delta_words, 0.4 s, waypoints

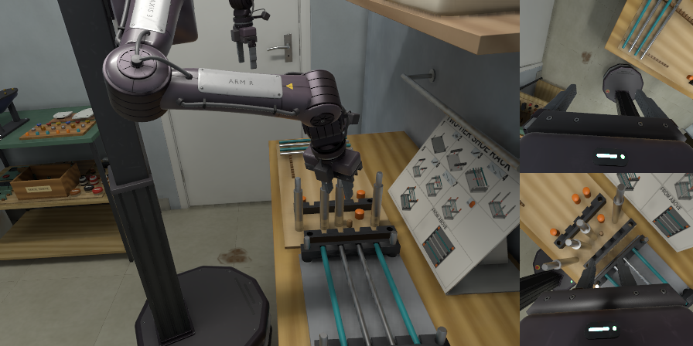R 142 456 696, 22 94 26, 77 0 -64, 39. L -69 300 1337, 0 100 0, 39 0 -92, 110. Base. Camera 634, -4 49 87, 100 8 0

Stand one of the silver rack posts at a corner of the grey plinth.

R right 21 up 20 away 91 cw 14 L right 0 B500500500
